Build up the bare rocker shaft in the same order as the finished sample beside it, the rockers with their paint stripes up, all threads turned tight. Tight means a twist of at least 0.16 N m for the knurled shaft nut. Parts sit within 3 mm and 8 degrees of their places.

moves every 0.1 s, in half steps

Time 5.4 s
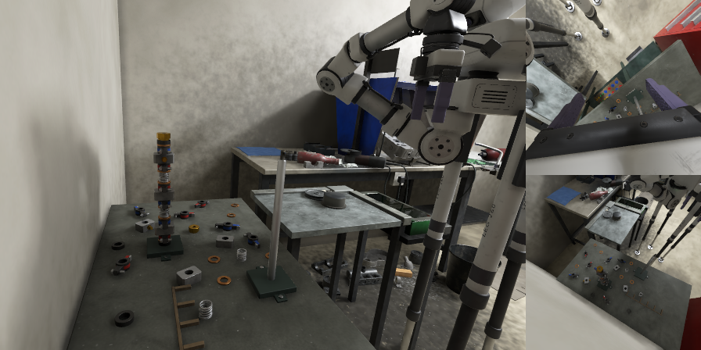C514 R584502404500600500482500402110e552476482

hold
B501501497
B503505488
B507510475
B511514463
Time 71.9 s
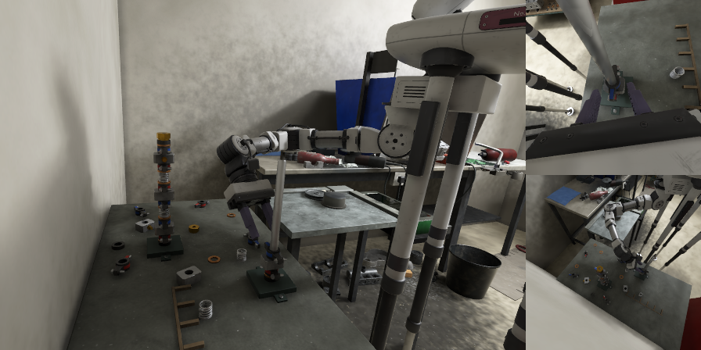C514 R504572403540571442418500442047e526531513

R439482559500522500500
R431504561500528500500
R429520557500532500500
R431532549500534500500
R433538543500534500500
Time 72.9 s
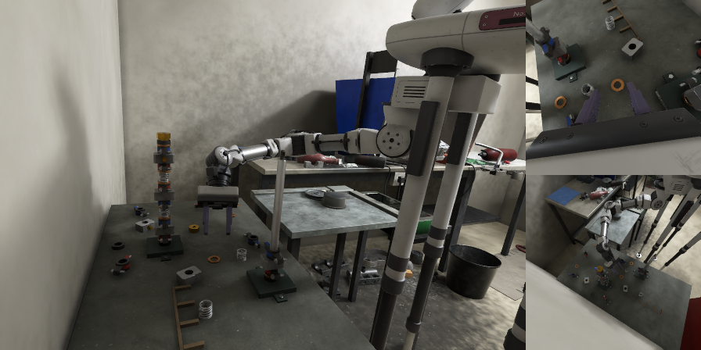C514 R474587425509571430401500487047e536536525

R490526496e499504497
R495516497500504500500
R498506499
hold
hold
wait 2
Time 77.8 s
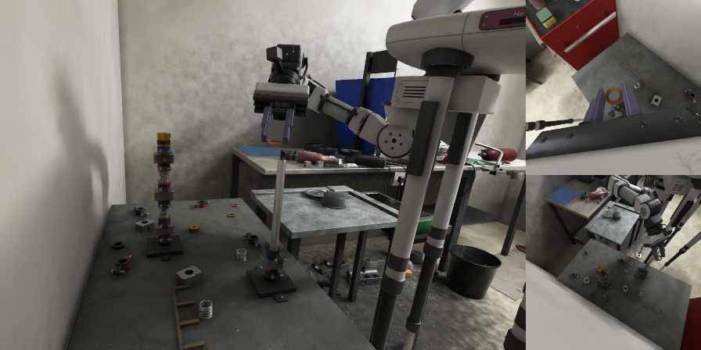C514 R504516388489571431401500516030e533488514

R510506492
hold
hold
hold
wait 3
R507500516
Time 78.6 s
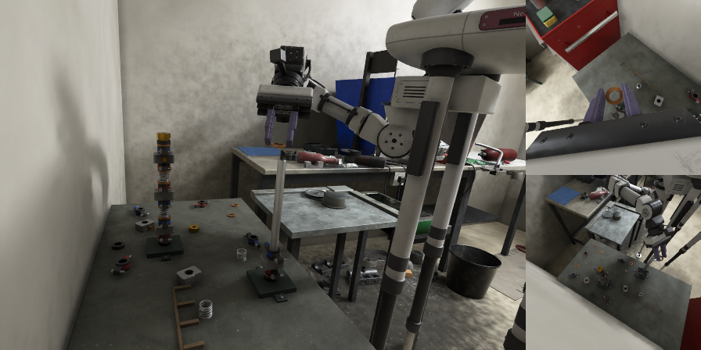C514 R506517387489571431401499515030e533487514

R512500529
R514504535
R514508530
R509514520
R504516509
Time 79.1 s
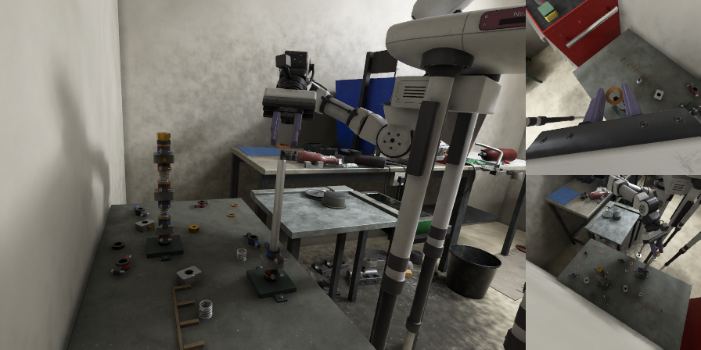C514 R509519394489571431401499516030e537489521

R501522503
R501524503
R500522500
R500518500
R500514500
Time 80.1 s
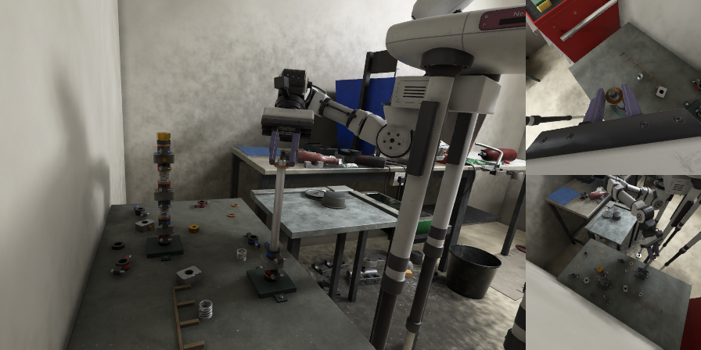C514 R509530394489571431401499515030e536493522

R500560500
R500576500
R500594500
R500606500
R500610500
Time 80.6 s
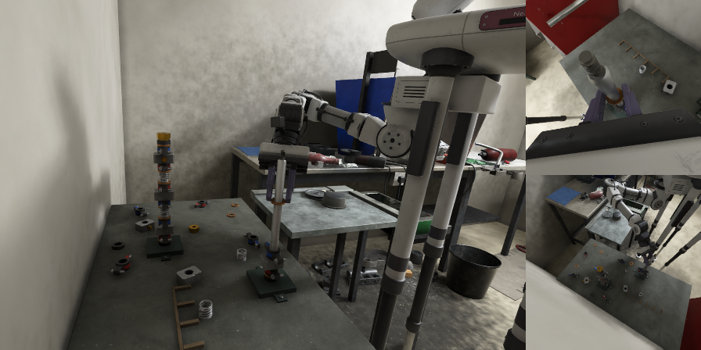C514 R509552394489571431401500515030e534500522

R500606500
R500592500
R500574500
R500552500498500499500
R500532500
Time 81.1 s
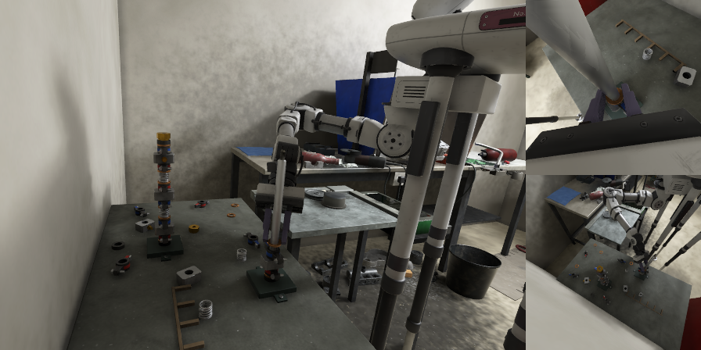C514 R509574394489571430401500515030e531511521

R500518500
R500510500
hold
hold
R498506499
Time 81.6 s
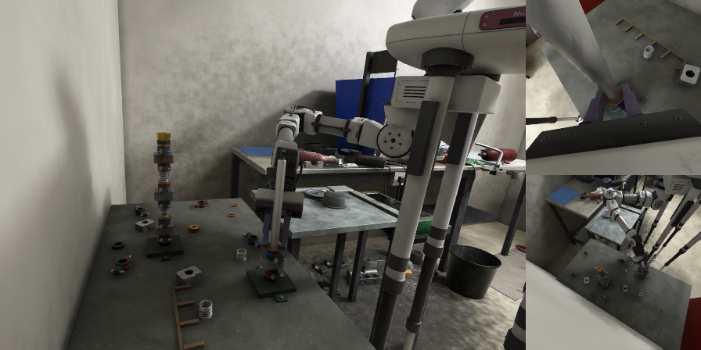C514 R509576394489570430401500515030e531513521

hold
R500506500503502499519
hold
hold
hold
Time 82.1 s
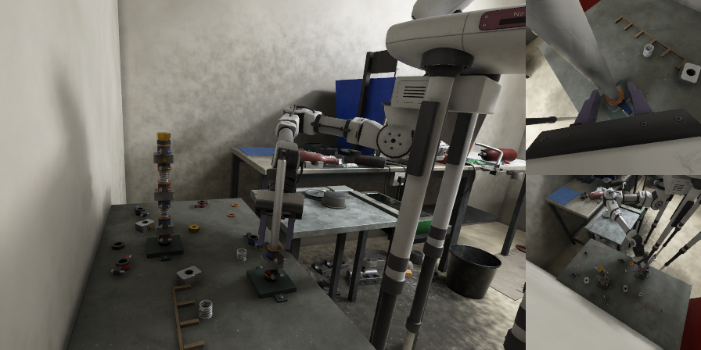C514 R509577394489571430401500516049e531513521

hold
hold
R498496503
R501480517497498501500
R505462534
R505452548
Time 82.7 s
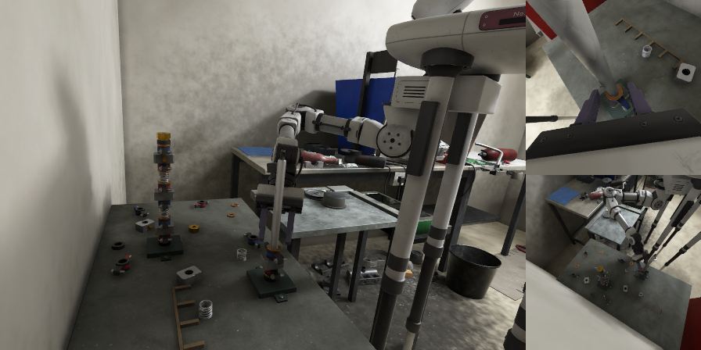C514 R509573398489570430401500515049e534510525

R504456554500500500494
R492474558
R478494562
R462516561
R451536559
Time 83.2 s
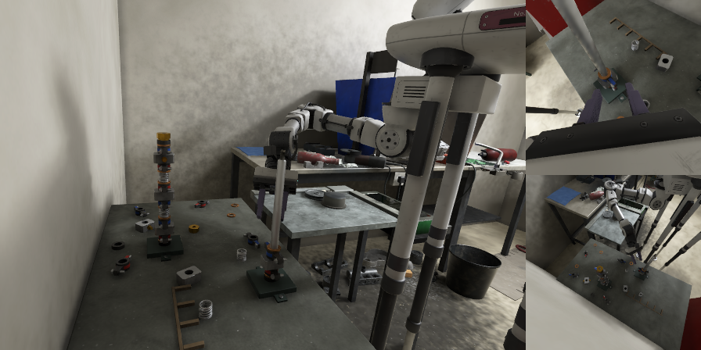C514 R506568414489570430401499515043e545511537

R447550554
R449556548
R458558540503502499500
R469554530
R478548519
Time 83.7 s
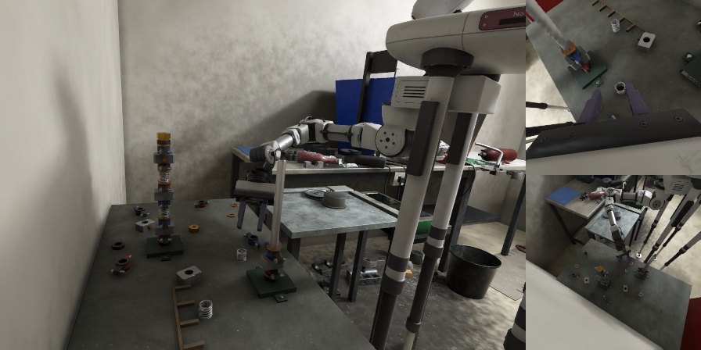C514 R494582426489571430401500516043e549524541

R484540511
R492530502
R497520498
R498510496
R498504499
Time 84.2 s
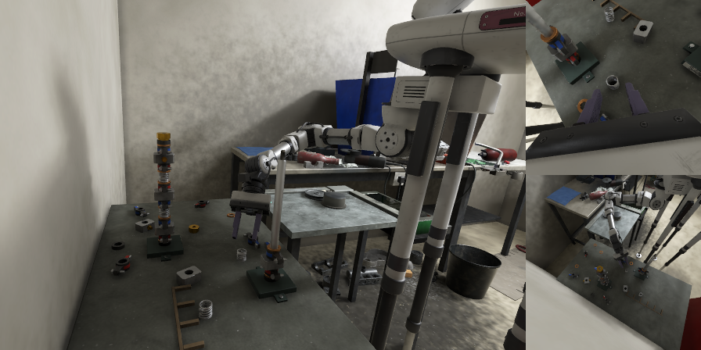C514 R492590427489571430401500516043e549529540

hold
hold
hold
R500510488
R499522476
R498530470
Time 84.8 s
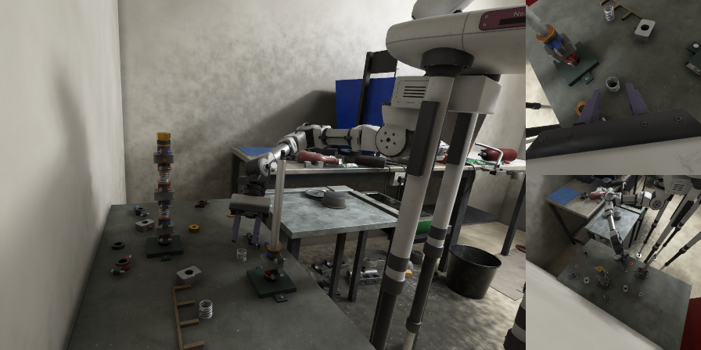C514 R492592425489571430401500516043e547530538

R496530469
R497526475
R497518482
R499510490
R500506496
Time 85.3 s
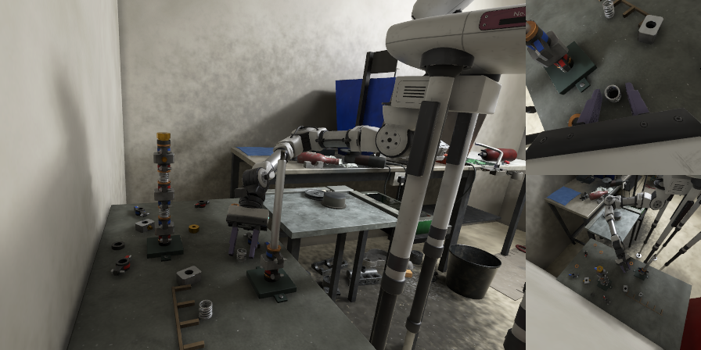C514 R491598419489571430401500516043e542532534

R499502497
hold
hold
R499500502500500500460
R501500503500500500460
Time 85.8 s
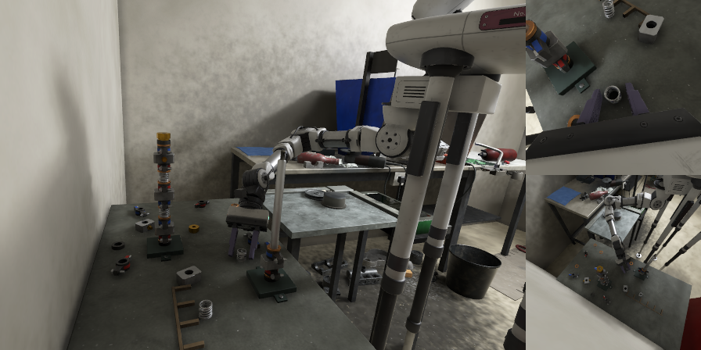C514 R491598419489571430401500516043e542532533

R500500500500500500460
hold
R500500500
R500500500500500500471
hold
R500500500
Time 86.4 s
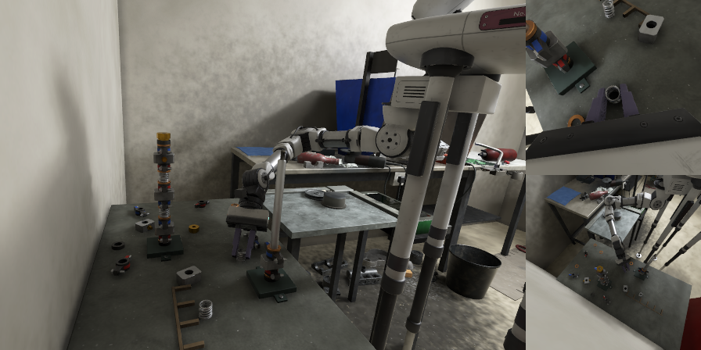C514 R491598419489571430401500516024e542532533

hold
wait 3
R500474500
R500446500
R501420498500496500500
R501406494500492500500
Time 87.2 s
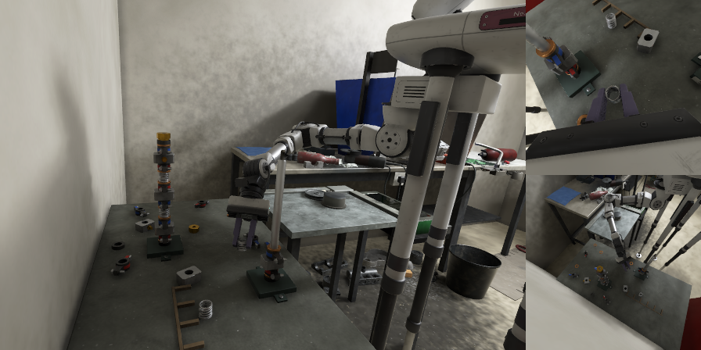C514 R491588419489571430401500515024e542527534

R502398489500488500500
R501396484500486500500
R501396479500484500500
R502396478500484500500
R502396478500482500500
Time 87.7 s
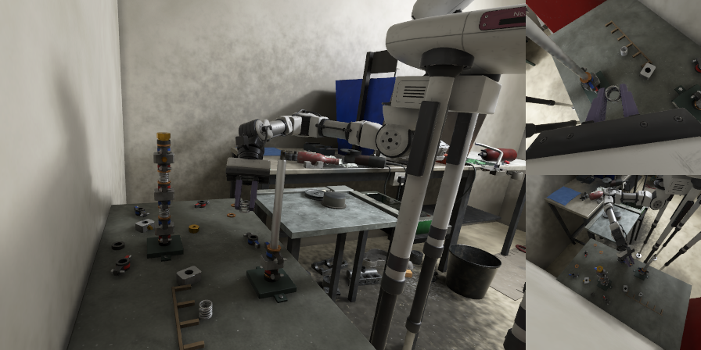C514 R491560414498571430400499502024e539516532

R502396478498482499500
R505396477498482499500
R507396478500480500500
R508396479500480500500
R510398480500482500500
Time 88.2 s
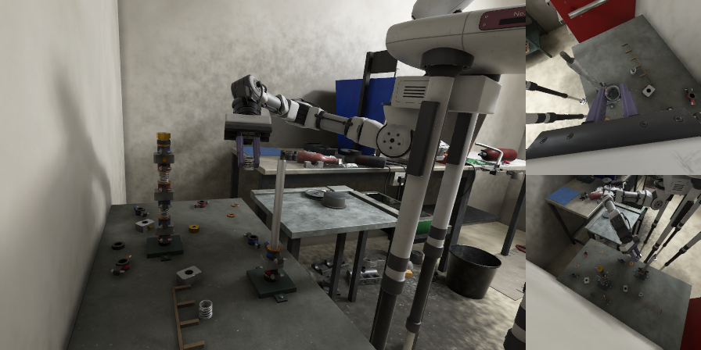C514 R492532408511571431401500485024e533507524

R517402480500482500500
R527410477500484500500
R535434470500486500500
R542460463500488500500
R546490453498490499500
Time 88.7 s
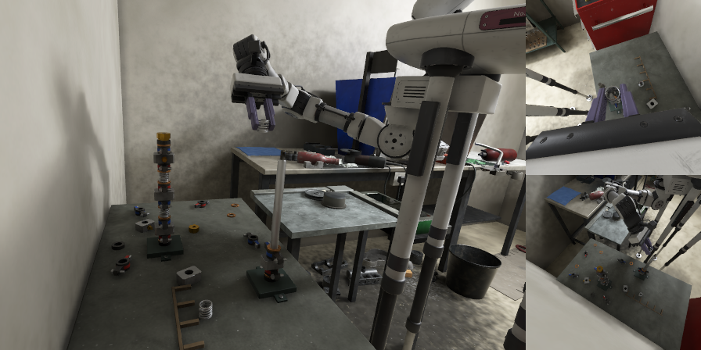C514 R500511401520571433404500471024e529498515

R547510447498490499500
R541520450500492500500e486496473
R531520458500494500500e491494478
R522516469
R514512478
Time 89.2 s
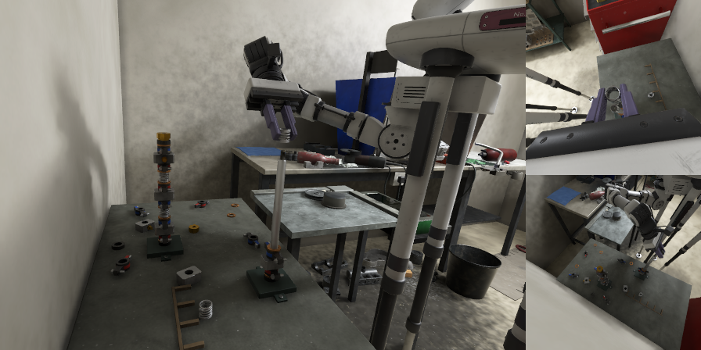C514 R510515389525571434406500465024e526497508

R507506488
hold
R500500500
hold
hold
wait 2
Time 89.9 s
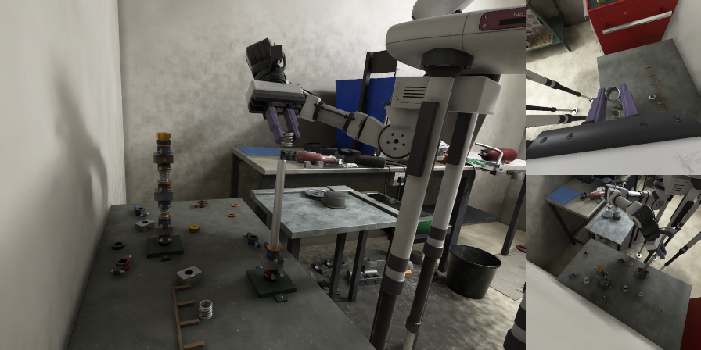C514 R510516387525571434406500465024e526497507

R498500515
R498502529
R498506534
R498510529
R497512519
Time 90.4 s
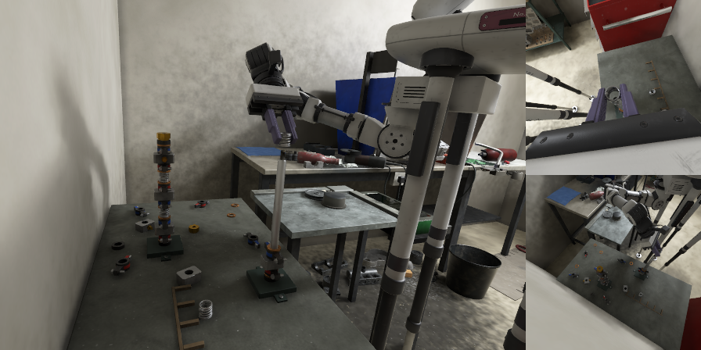C514 R510518394525571434406500465024e528499513

R498516511
R501522503
R500524500
R500522500
R500518500
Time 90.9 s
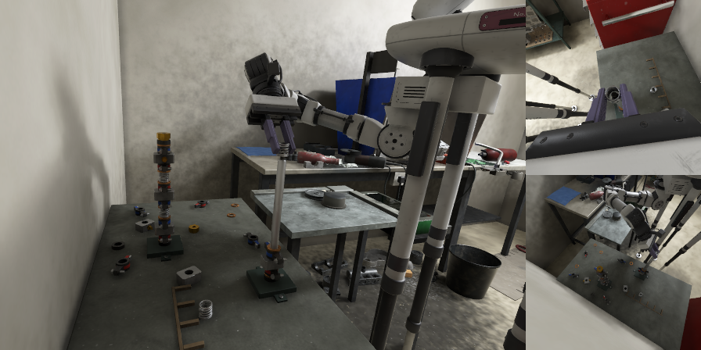C514 R510523395525571434406500465024e528502514

R500514500
R500512500
R500514500
R500520500
R499532502
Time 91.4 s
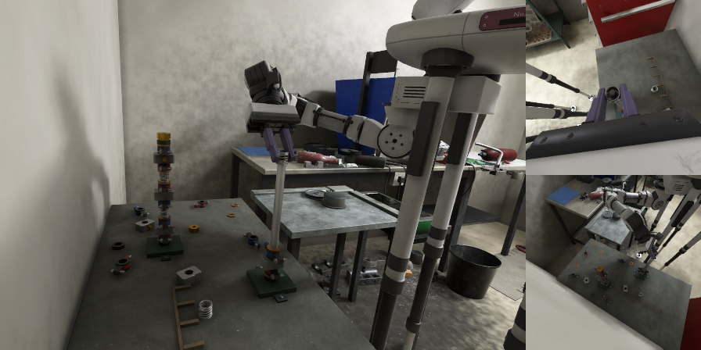C514 R510528395525571434406500465024e528504515

R499542502
R499560502
R499578502
R499594502
R499606502
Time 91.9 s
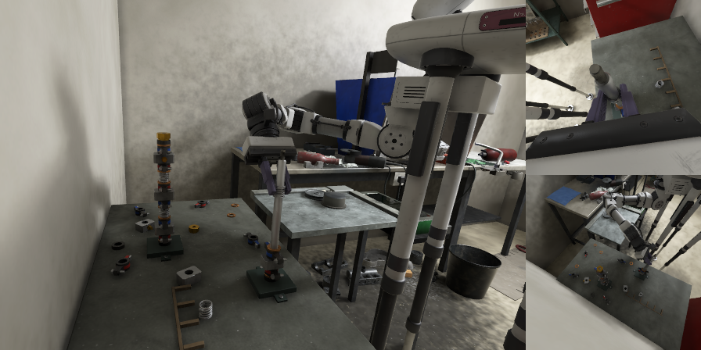C514 R510548395525571434407500465024e528513516

R499610502
R499608502
R499592502
R499570502
R499546502
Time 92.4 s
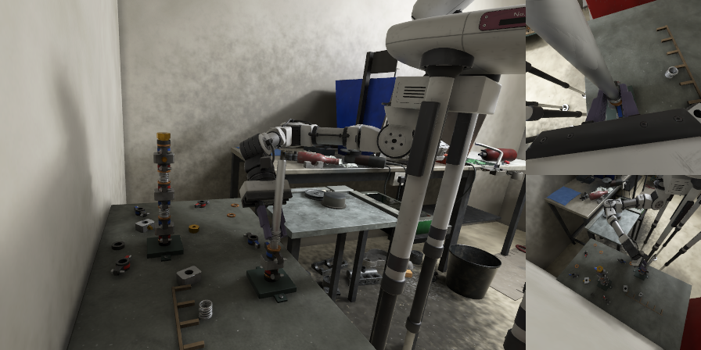C514 R510572395525571434407500465024e528526517

R497528501
R497516501
R499510502
R499504502
R499504502500500500500
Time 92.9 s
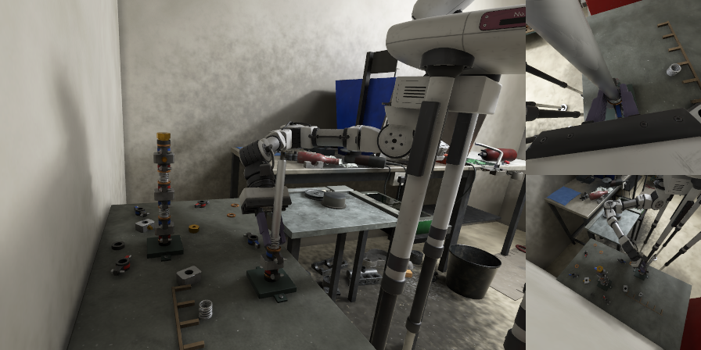C514 R510575395525571434406500465024e528529517

hold
hold
R499504502501500498519
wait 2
R500502500500500500500
hold
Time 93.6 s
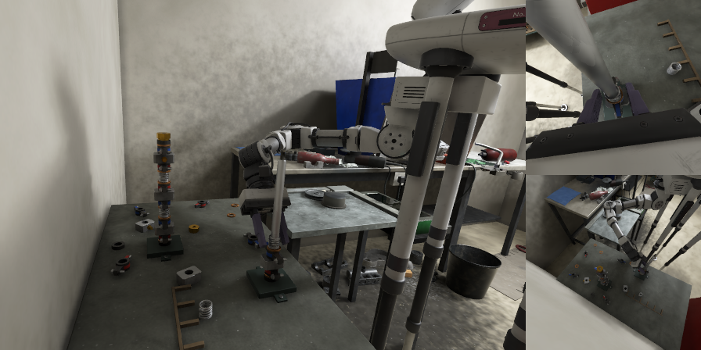C514 R510575395525571434406500465043e528529517

R500498500
R495488508
R491470522
R484456540
R478450554500498500500
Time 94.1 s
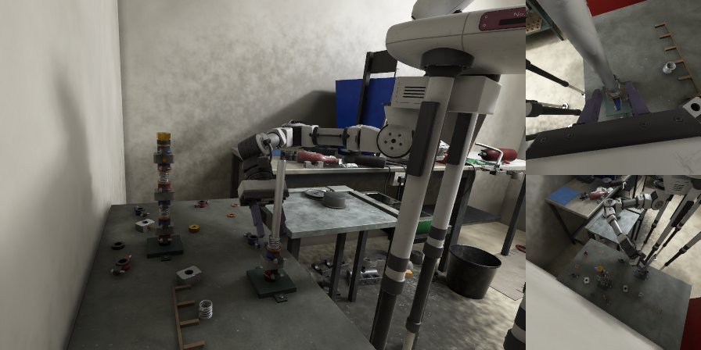C514 R508570400525571434406500465043e530527520

R477460563500496500505
R481478564500492500500
R487506563500488500500
R494534562500486500500e521518523
R498554563500482500500
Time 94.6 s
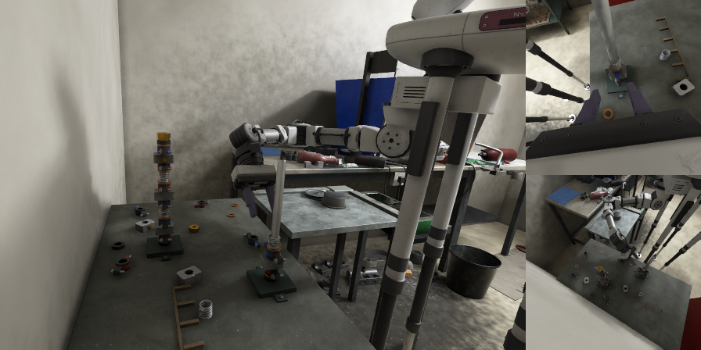C514 R504567417530571436410500457048e537528529

R501564562500480500500
R504566557501482498500
R505560548501484498500
R504552538502488501500
R506546525502492501500
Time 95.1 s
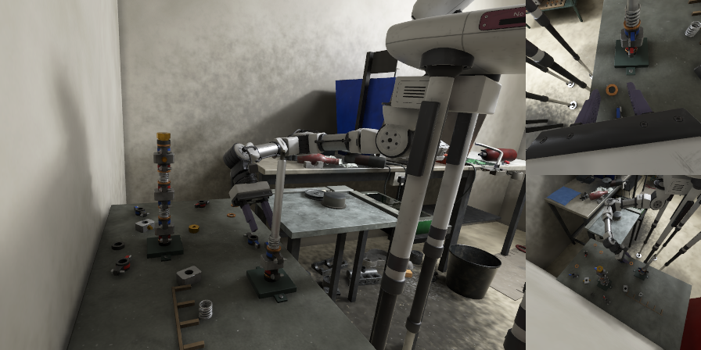C514 R505583431540571441417500444048e542537532

R506536513500494500500
R505526503500496500500
R503516499
hold
hold
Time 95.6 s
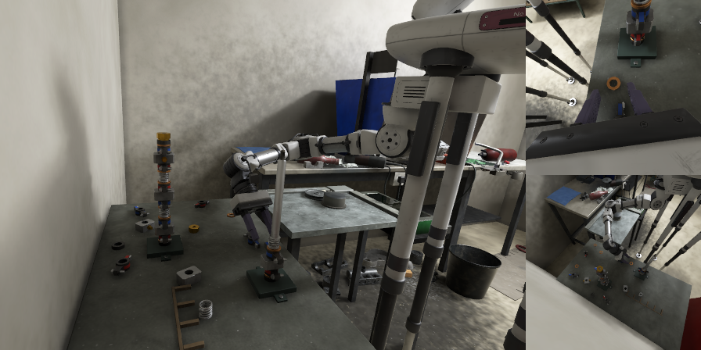C514 R506590432541571443419500441048e543540532

hold
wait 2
R508514491
R517526480
R523534474
R521534473
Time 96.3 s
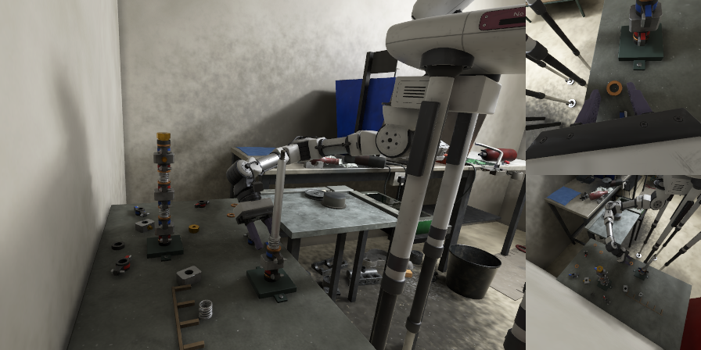C514 R510595428541571443419500441048e542542531

R518528476
R513522482
R508512491
R505506496
hold
R501504498500500500460
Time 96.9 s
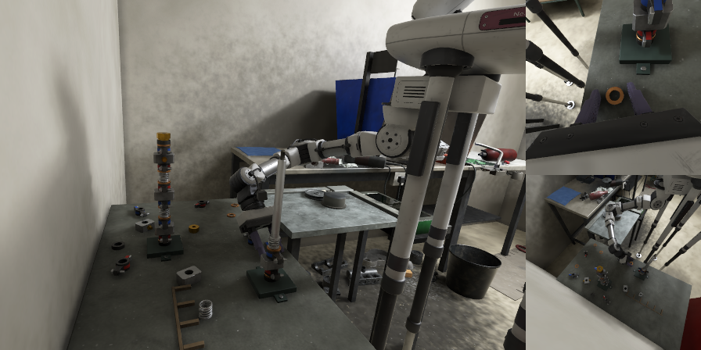C514 R512599425541571443419500441048e542545529

R501504498500500500460
R501504498500500500460
hold
R499504497500500500465
hold
hold
